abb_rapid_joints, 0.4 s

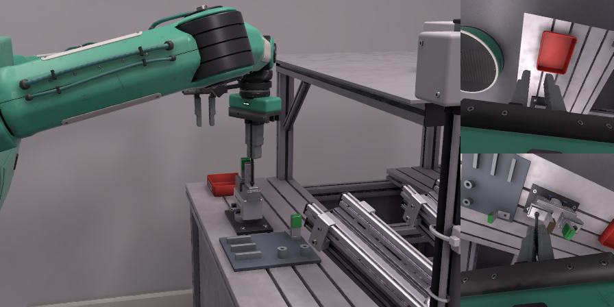R joints 104 4 -102 74 -73 84 38, 620 78 174, -1 0 -100, -49 87 1, 5. L joints 87 61 -75 101 91 -102 128, 575 370 189, 0 -1 -100, 100 -4 0, 22. Torso joints 554. Base. Camera 289 -1053 473, 23 94 -25, 97 -24 -1
T_ROB_R: MoveAbsJ [104.2,3.8,-102.0,73.7,-72.7,83.8,38.0], vmax, fine, tool0;
T_ROB_R: g_MoveTo 4.6;
T_ROB_L: MoveAbsJ [87.4,60.7,-75.3,101.3,91.2,-101.8,128.2], vmax, fine, tool0;
T_ROB_L: g_MoveTo 21.7;
Set_torso [554.4];
Set_base [0.0,0.0,0.0];

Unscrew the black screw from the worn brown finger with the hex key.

T_ROB_R: MoveAbsJ [101.5,3.9,-97.8,74.0,-76.9,87.0,-17.5], vmax, fine, tool0;
T_ROB_R: g_MoveTo 0.0;
